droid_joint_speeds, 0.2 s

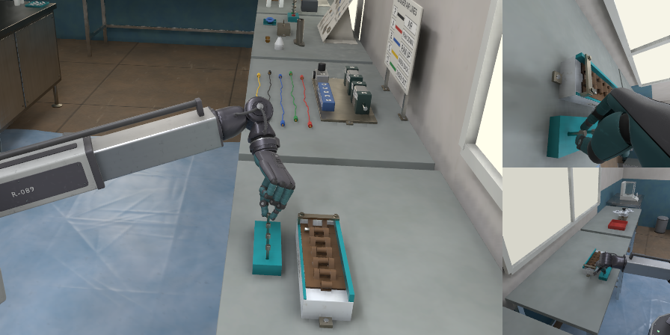R joints 41 102 255 -44 -99 44, 500 -565 941, -42 9 -90, -21 -98 0, 0, tips 15 40 122, 16 61 122, 6 36 86, -9 31 77, -18 32 69. Torso joints 479. Base. Camera -461 -1048 1583, 78 44 -44, 50 -86 4

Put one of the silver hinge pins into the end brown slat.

[0.00, 0.00, 0.000, 0.00, 0.00, 0.00, 1.00, 0.005, 0.024, -0.013, 0.006, -0.027, -0.010, 0.000, -0.003, -0.005, 0.000, 0.000, 0.000, 0.005, 0.000, -0.005, 0.000, 0.000, 0.000, 0.00]
